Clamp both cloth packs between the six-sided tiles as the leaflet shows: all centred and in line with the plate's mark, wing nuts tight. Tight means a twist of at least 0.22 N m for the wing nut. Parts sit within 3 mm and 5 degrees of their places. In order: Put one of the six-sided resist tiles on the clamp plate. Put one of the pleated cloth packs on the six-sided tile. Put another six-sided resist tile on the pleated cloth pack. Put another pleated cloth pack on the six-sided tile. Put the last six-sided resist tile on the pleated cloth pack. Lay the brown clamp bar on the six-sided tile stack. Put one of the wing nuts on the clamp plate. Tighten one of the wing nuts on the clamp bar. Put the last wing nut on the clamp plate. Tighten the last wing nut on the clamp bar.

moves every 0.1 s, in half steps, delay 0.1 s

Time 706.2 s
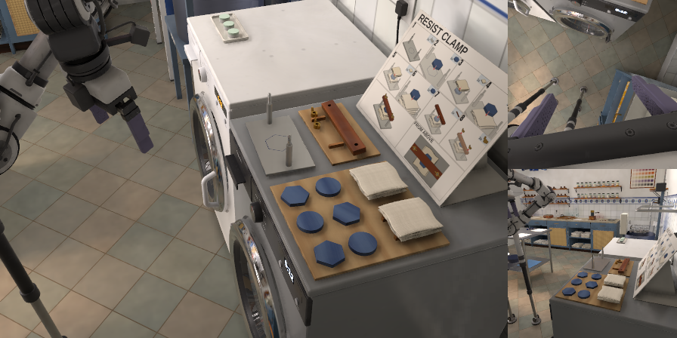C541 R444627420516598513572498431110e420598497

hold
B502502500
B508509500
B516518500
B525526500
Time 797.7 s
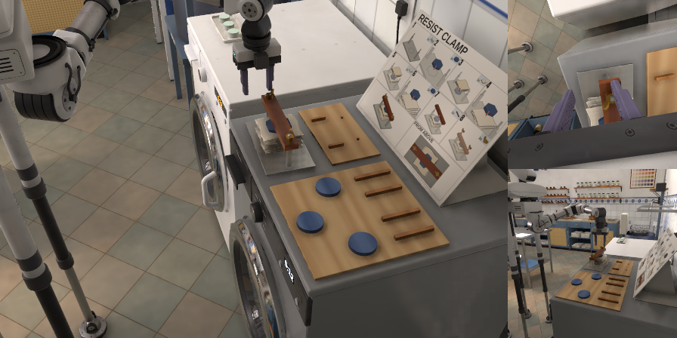C541 R498686541499600500595501531053e412625571

R518500446
R496500442
R472500460
R457500485
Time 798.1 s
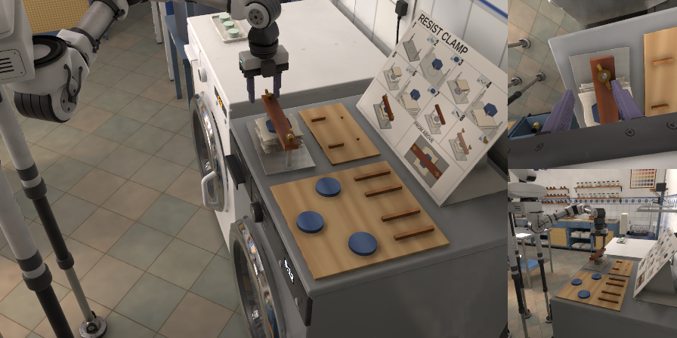C541 R501686531500600500595500531054e419624569

R454500516e455504518
R461500539
R482500554
R503500556
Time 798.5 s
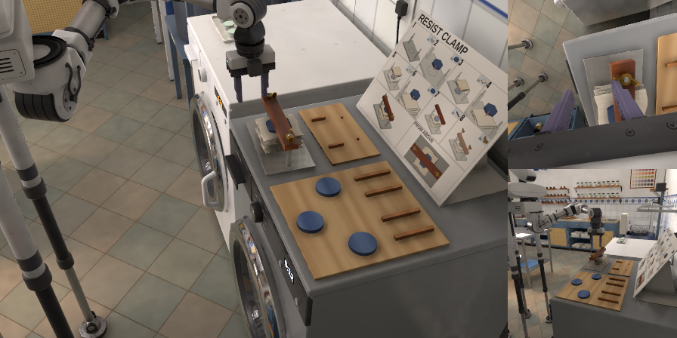C541 R493686535500600500595500530054e411624571

R527502540
R542502517
R547502486
R542502468
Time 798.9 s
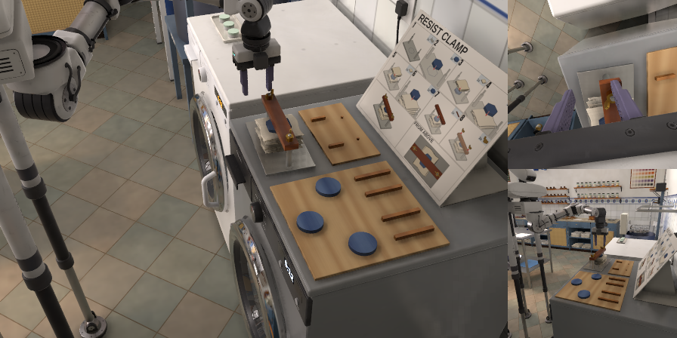C541 R498686541499600500595501531053e412625571

R535504476
R527506496
R515510508
R504512505
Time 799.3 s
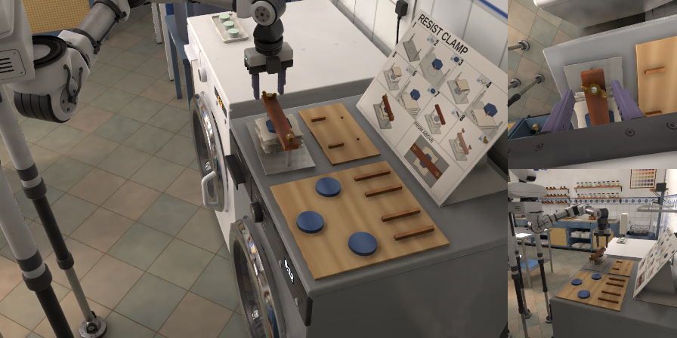C541 R505687538499600500595501531054e420626569

hold
R500502500
hold
R501500502500500500460
R500500500500500500460
R500500500500500500460
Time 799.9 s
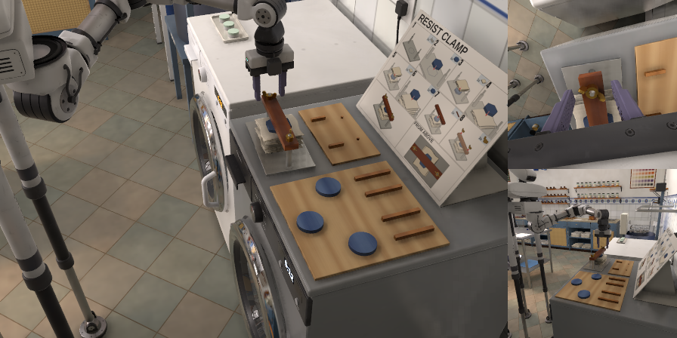C541 R505689538500600500595500531054e420626569

hold
R500500500500500500466
R500500500
hold
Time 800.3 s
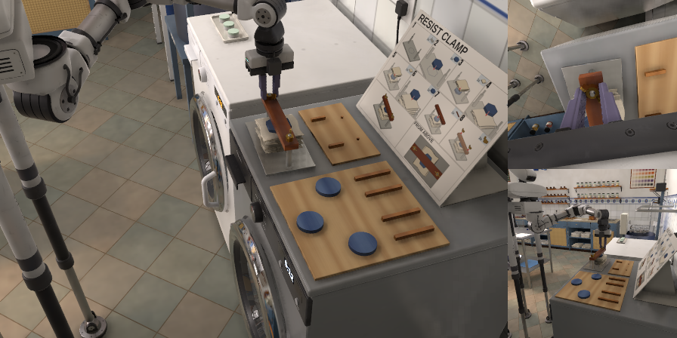C541 R505689538500600500595500531017e420626569

hold
hold
hold
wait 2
R500500500500530500500
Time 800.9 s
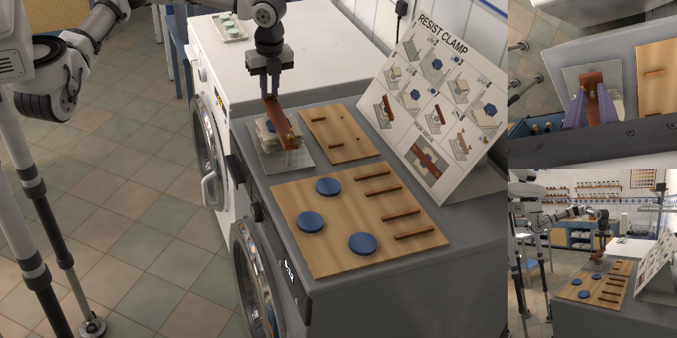C541 R505689538500600500595500531016e420626569

R500500500500558500500
R500500500500574500500
R500500500500574500500
R500500500501574502500
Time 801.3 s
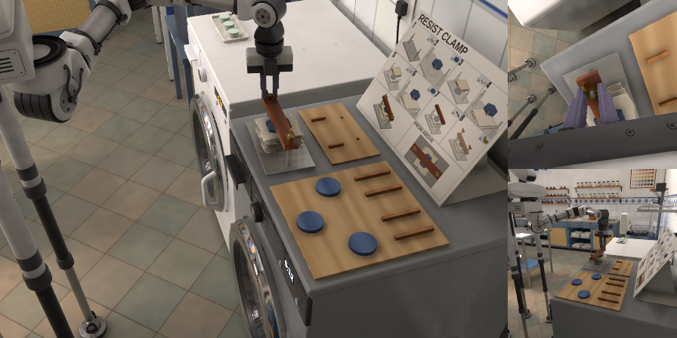C541 R505689538500600500600500499016e420628569

R500500500501574502500e504522505
R500500500500574500500
R500500500500570500500
R500500500500548500500
